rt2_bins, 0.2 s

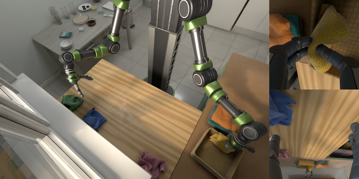R 600 -237 1013, -14 38 -91, -93 -36 0, 126, tips 0 -76 146, 12 74 147, -12 74 147. L 383 717 928, -34 4 -94, 93 -13 -35, 6, tips 0 10 142, 12 -11 145, -12 -14 146. Base. Camera 820 407 1833, -40 -35 -85, -57 82 -7

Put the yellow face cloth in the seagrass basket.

0 128 128 128 128 128 128 0 128 128 128 128 128 128 128 128 128 136 127 122 127 122 127 255 128 128 128 128 128 128 128 128 128 128 128 128
